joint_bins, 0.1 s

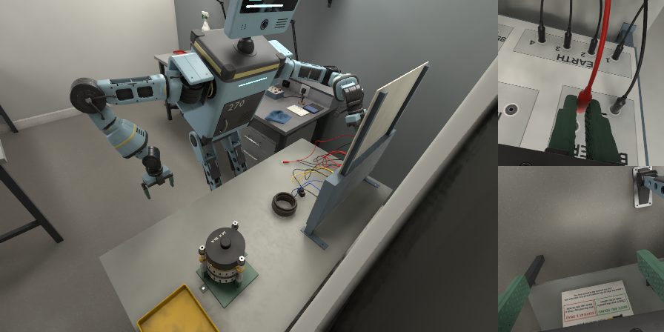R joints 85 107 -147 129 -164 32 -118, 31 -449 718, -1 2 -100, 0 100 2, 110. L joints 94 60 -70 111 58 -74 50, 577 313 1002, 57 -1 -82, 1 100 -1, 11. Torso joints 449. Base. Camera 810 -716 1563, -50 56 -66, 70 71 9

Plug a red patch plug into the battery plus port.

128 128 128 128 127 128 128 255 125 133 129 143 126 126 134 1 128 128 128 128
